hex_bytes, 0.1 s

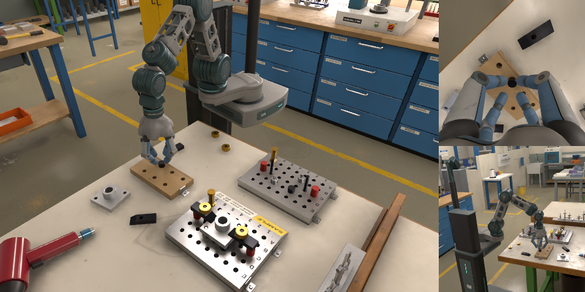R -192 637 801, 1 100 0, 84 0 -54, 33, tips 0 -26 157, 26 0 157, 0 26 158, -26 0 157. Base. Camera 703, 0 60 80, 100 0 0

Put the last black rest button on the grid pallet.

7FB80184D800800800CA3800800800800800800800800800800800800800800800
